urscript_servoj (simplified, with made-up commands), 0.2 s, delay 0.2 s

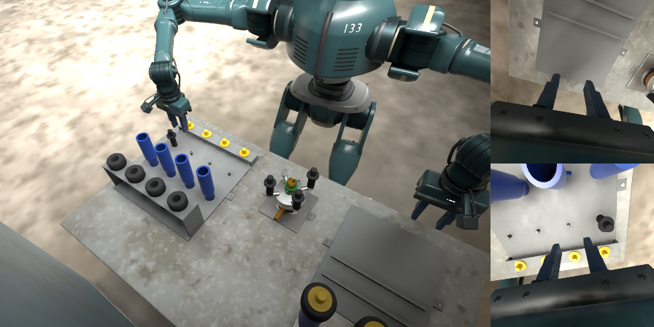R joints 90 84 -101 117 -94 81 -142, 359 -388 874, -1 0 -100, -7 -100 0, 37. L joints 101 74 -100 108 -87 89 -147, 416 367 950, 1 0 -100, -4 -100 0, 40. Torso joints 364. Base. Camera 868 186 1537, -54 -34 -77, -48 88 -5
right: servoj([1.5730, 1.4575, -1.7659, 2.0352, -1.6491, 1.4100, -2.4869])
right: rq_move(169)
left: servoj([1.7657, 1.2837, -1.7400, 1.8922, -1.5193, 1.5605, -2.5732])
left: rq_move(162)
set_torso([0.364])
set_base([0.000, 0.000, 0.0000])

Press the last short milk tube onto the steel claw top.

right: servoj([1.5027, 1.5703, -1.7812, 1.9108, -1.6648, 1.3236, -2.7015])
right: rq_move(162)
set_base([0.000, 0.000, -0.0003])
